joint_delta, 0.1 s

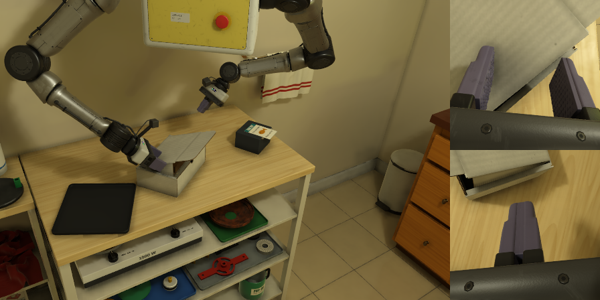R joints 46 25 -105 106 72 -41 -85, 220 35 193, -39 54 -75, 40 83 39, 0. L joints -29 49 -76 107 -86 -27 -98, -43 135 124, 38 -64 -67, -88 -48 -3, 57. Torso joints 755. Base. Camera -1137 -192 912, 83 8 -55, 13 -99 5

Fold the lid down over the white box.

R549475494588464365664540 L518530486517435538627460 B500500500
